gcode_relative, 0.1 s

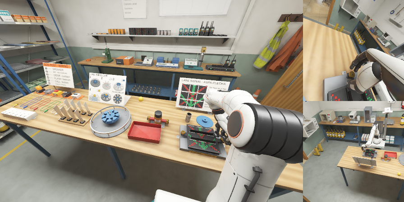R 507 -189 75, -5 -3 -100, -64 -77 6, 40, tips 22 36 176, 34 97 178, 9 97 178, -14 56 91, -30 56 84. Base. Camera 27 176 656, 79 18 -59, 23 -97 0

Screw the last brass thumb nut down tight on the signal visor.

G91 G1 X-0.5 Y0.3 Z0.6 A-0.3 B0.2 C10.6 S39.4
